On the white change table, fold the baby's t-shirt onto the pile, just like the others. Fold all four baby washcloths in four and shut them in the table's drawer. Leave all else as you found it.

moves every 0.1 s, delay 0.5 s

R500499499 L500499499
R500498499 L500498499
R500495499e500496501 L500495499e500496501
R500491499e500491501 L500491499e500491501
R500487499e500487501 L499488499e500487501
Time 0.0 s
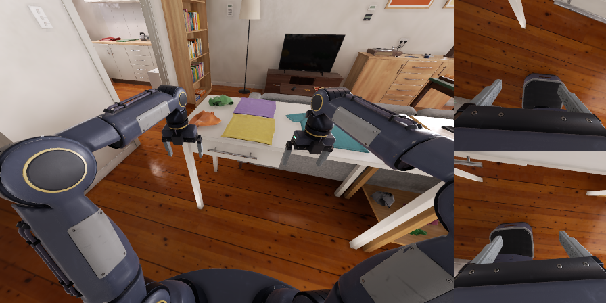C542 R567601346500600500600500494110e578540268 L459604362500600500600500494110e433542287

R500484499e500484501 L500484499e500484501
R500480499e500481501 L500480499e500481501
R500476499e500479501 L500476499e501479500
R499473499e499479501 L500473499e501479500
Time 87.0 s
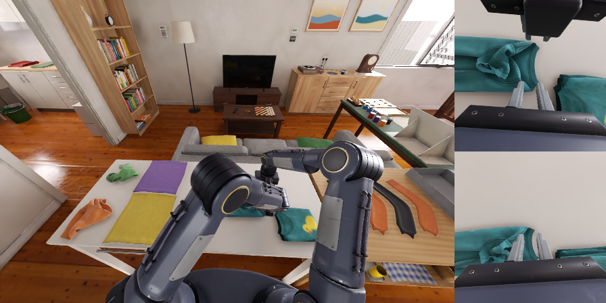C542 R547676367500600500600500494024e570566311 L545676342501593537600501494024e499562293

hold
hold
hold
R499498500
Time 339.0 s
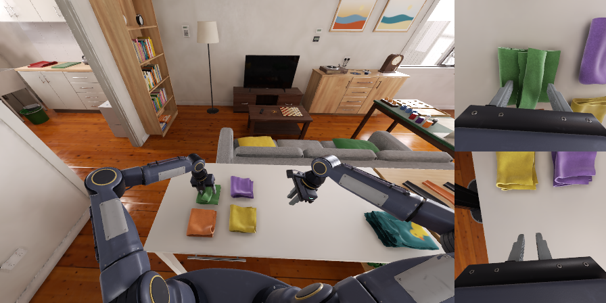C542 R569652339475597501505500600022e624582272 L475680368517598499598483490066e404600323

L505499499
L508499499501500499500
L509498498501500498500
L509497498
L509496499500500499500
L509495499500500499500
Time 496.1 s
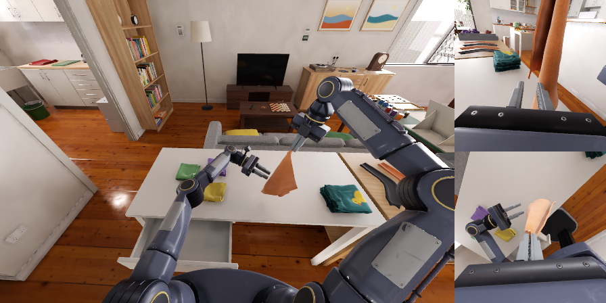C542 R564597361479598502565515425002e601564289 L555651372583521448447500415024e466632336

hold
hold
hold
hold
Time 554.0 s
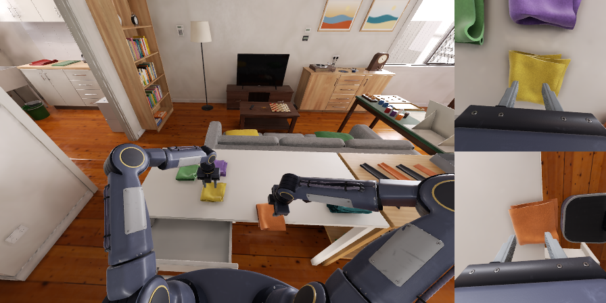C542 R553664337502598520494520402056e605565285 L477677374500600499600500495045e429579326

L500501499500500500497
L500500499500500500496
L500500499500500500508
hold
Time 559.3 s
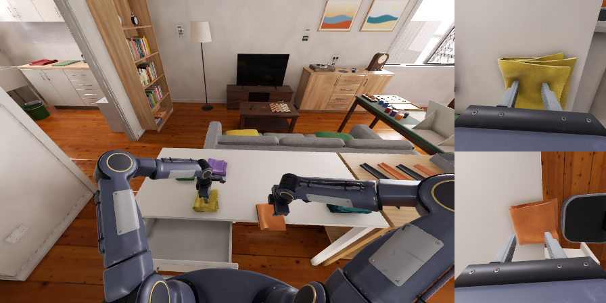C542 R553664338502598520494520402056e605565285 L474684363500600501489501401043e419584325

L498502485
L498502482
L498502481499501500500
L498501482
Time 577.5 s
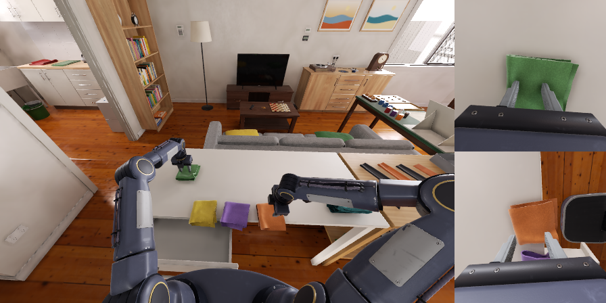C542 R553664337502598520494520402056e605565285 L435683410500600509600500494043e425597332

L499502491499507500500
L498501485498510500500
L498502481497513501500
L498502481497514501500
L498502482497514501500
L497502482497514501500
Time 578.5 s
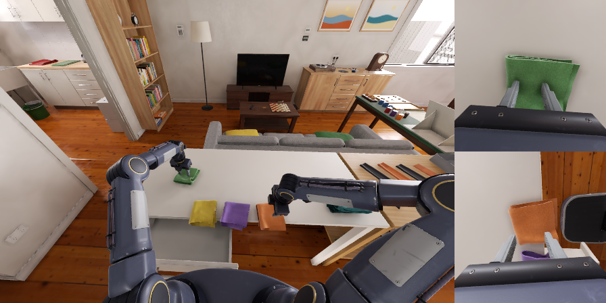C542 R553664337502598520494520402056e605565285 L434684403501600506596501472043e420592329

L498502487499514501500
L499502488499515500500
L499502490499515500500
L498502490499515500500
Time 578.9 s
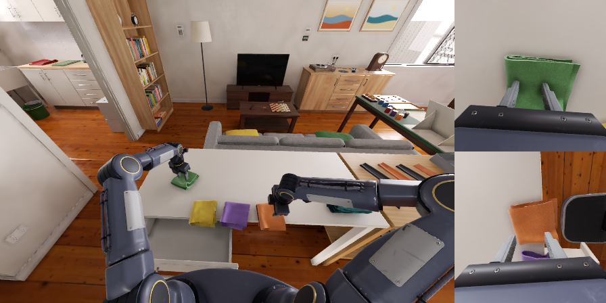C542 R553664337502598520494520402056e605565285 L433684396501600503588501452043e417589326

L498502490499514500500
L498502490499515500500
L499502490499515501500
L499502490499514501500
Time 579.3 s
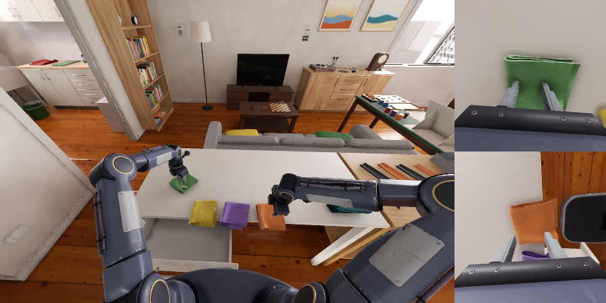C542 R553664337502598520494520402056e605565285 L433684392501600502575501434043e415587324

L498502490499514500500
L498502489499515500500
L499502489499515500500
L499502489499515500500
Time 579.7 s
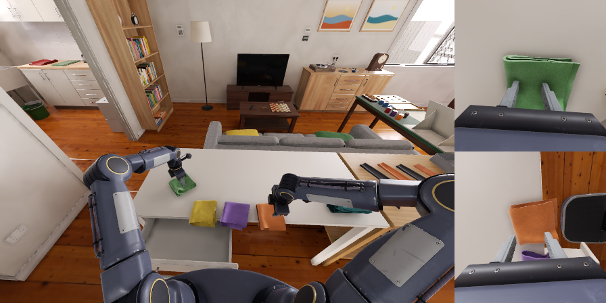C542 R553664337502598520494520402056e605565285 L432684388501600501557501418043e413586322

L498502488500514500500
L498502486500514500500
L499502485499515501500
L499502484499514500500
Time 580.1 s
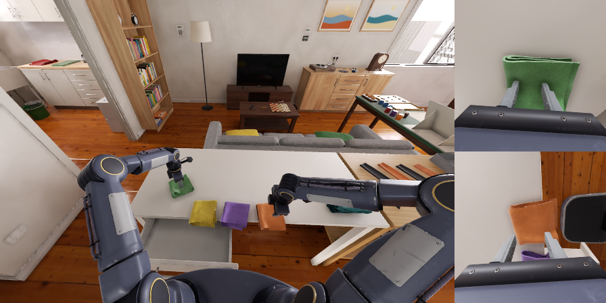C542 R553664337502598520494520402056e605565285 L432684385501600501538500407043e410585321

L499502481499513500500
L498502477499513500500
L498502476499512500500
L498502478500510500500
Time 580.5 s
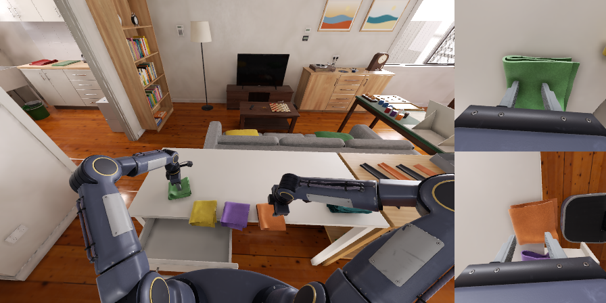C542 R553664337502598520494520402056e605565285 L431684380500600501517500402043e408583318

L499502482499508500500
L499502489499504500500
L500502494
hold
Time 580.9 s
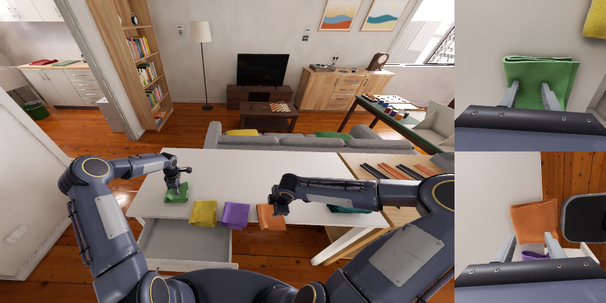C542 R553664337502598520494520402056e605565285 L431684372500600500498500400043e405579314

hold
L500501495
L499501491
L499502487
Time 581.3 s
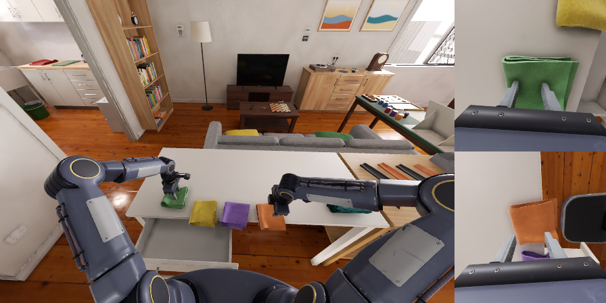C542 R553664337502598520494520402056e605565285 L431684368500600500491500400043e404577312

L499502484
L498502481
L498501480
L498502480
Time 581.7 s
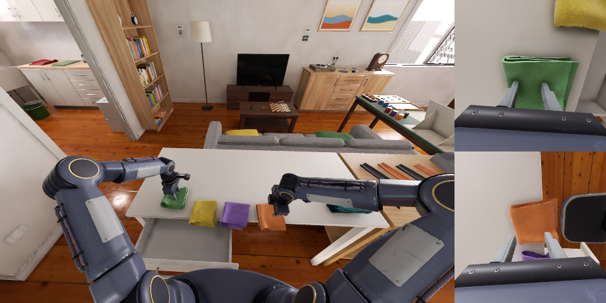C542 R553664337502598520494520402056e605565285 L430684366500600500491500400043e403576311

L498502480
L498502480
L498501480
L499502481
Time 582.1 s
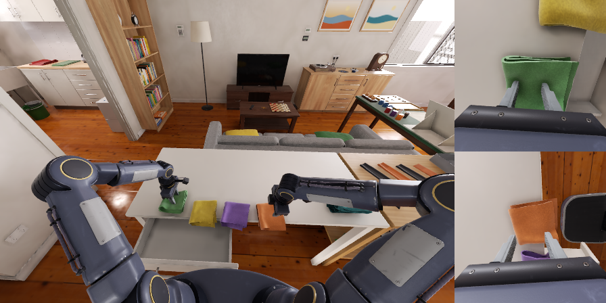C542 R553664337502598520494520402056e605565285 L430684359500600500491500400043e403573307

L499502485
L499501489
hold
hold
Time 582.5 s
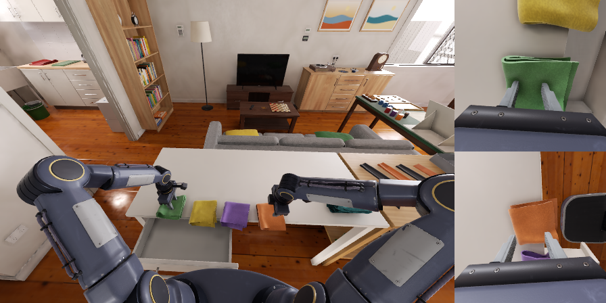C542 R553664337502598520494520402056e605565285 L429684351500600500491500400043e402570304

hold
hold
hold
L499493499
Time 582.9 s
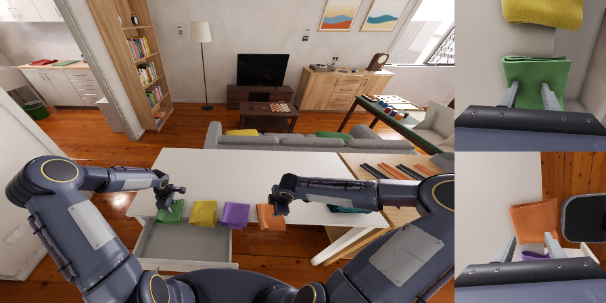C542 R553664337502598520494520402056e605565285 L429684348500600500491500400043e402568302

L499486499500501501504
L499479499502500501500
L500473499505499500509
L499470497509499499500
L500470495512498499503
L500476494511498500500
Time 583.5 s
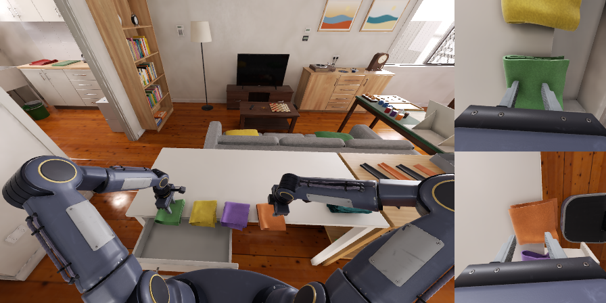C542 R553664337502598520494520402056e605565285 L429680348500600500491500400043e402566300

L499482494508499500500
L499491496504500499500
L500497498
hold
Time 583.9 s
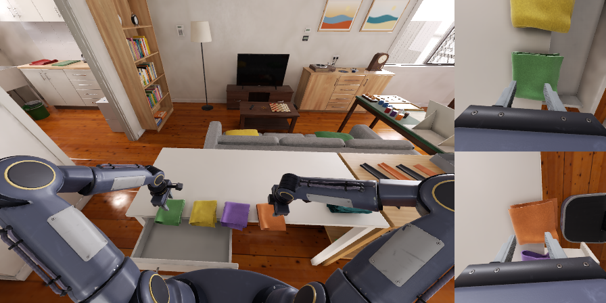C542 R553664337502598520494520402056e605565285 L429669347500599512493512401055e404556289

hold
B499500500
B493504500
B480510500
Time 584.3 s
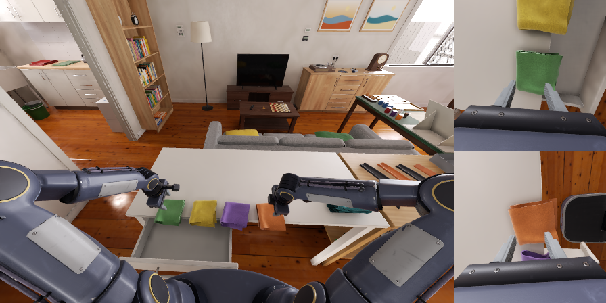C542 R553664338502598520494520402056e605565285 L429664346501598520494520402055e406552282

B467516500
B458520500
B451523500
B451523500
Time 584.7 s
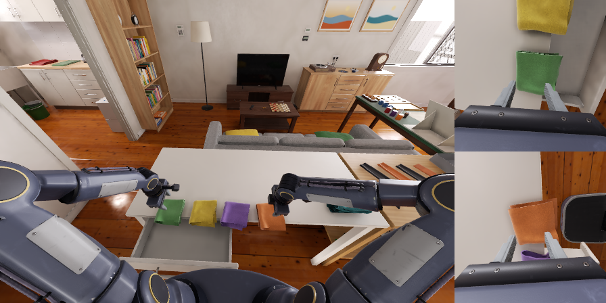C542 R553664337501598520494520402056e604565284 L428664346501598520494520402055e405552281

B455522500
B463519500
B473513500
B486506500
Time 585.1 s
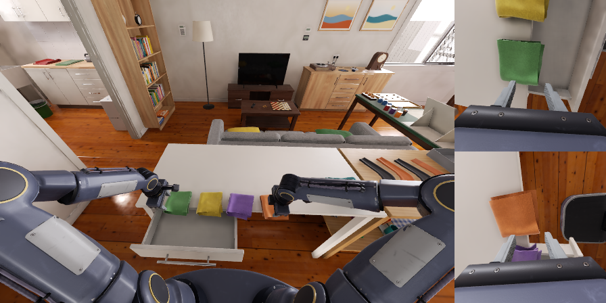C542 R553664337502598520494520402056e605564285 L428664346501598520494520402055e406552282

hold
hold
hold
hold
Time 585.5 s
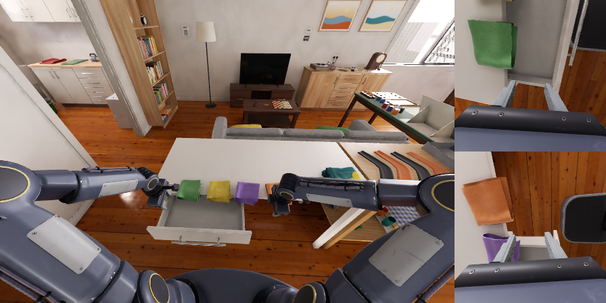C541 R554664338502598520494520402056e606565287 L429664347501598520494520402055e407552284

hold
hold
hold
R500499499e499503497 L500499499e501503496
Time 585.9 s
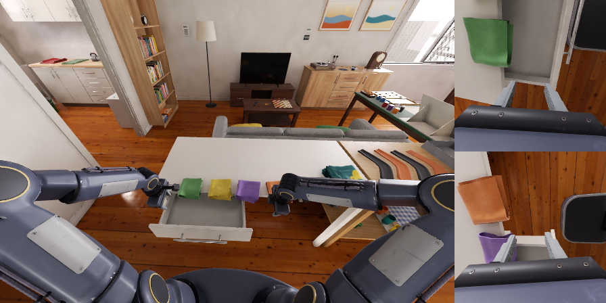C542 R553664338502598520494520402056e605565285 L428664346501598520494520402055e406552282

Re499505494 Le502506493
Re499505493 L500498499e503507492
Re498506493 Le503507492
Re498507492 Le503509492
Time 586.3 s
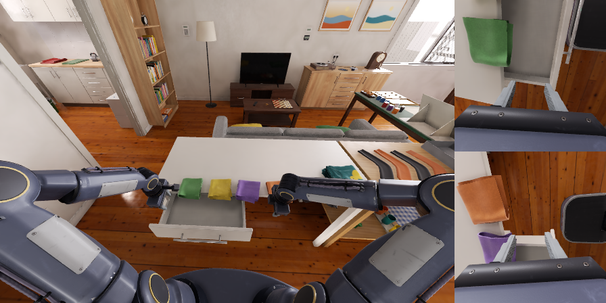C542 R553664337502598520494520402056e605565285 L429664346501598520494520402055e406552282

R500498500e498508490 Le504510490
Re498510489 Le505511489
Re497511489 Le506512489
Re497512489 Le506513489
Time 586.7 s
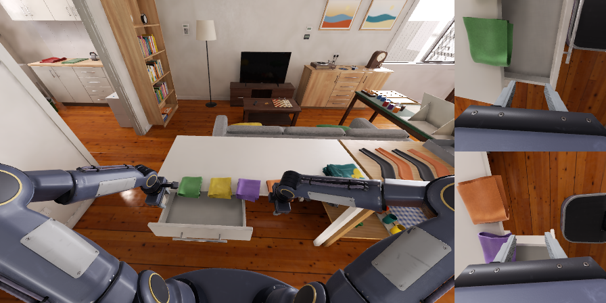C542 R553659337502598520494520402056e604561282 L429658346501598520494520402055e407549279

Re497512489 Le506514489
Re496512489 Le506515489
Re496512489 Le506515489
Re496513489 Le506515490
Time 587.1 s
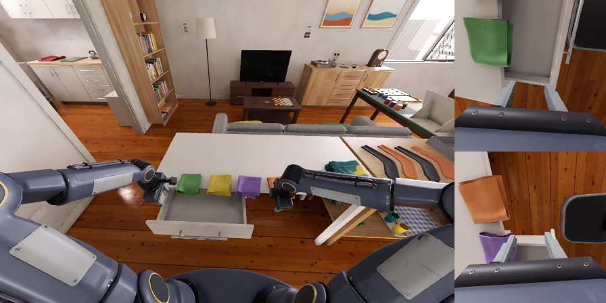C542 R553650338502598520494520402056e603557278 L429650346501598520494520402055e409546274

Re496514490 Le506515491
Re496514490 Le506515491
R501500499e496514491 Le506516491
Re496514491 Le506516492
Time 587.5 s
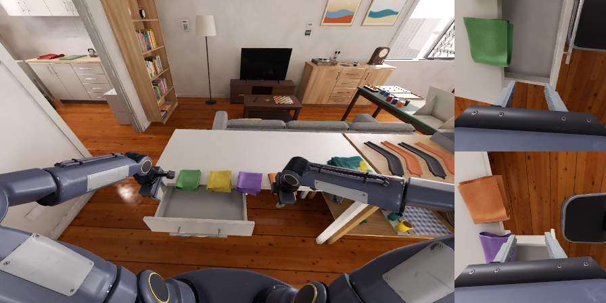C542 R553641338502598520494520402056e601554273 L429641346501598520494520402055e412543269

Re495515492 L500500499e506517493
Re495515492 Le505517493
R500500499e496513494 Le504515494
Re497510496 Le503511496
